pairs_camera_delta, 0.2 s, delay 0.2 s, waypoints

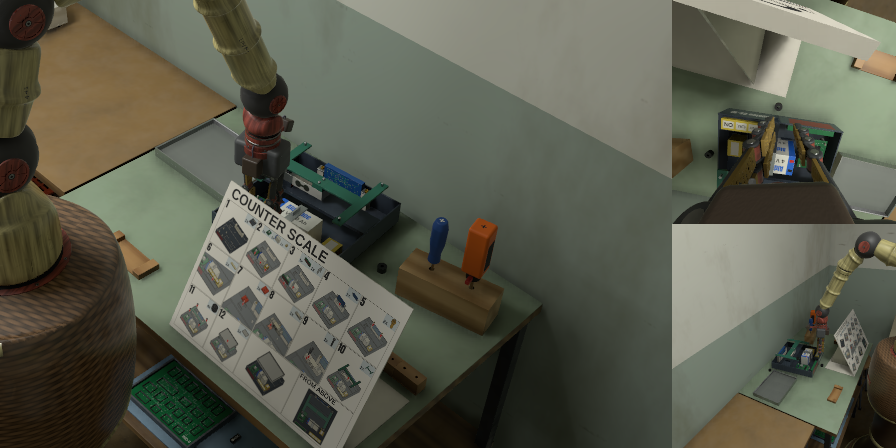R -143 -16 1874, -8 75 66, -90 -34 28, 30. Base. Camera 1367, 8 -75 -66

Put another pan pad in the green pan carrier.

position x=-4 y=+75 z=+32 rotation rx=-1.2 ry=+10.1 rz=+8.9 | base forward=+0 left=+0 turn_left=+0.0
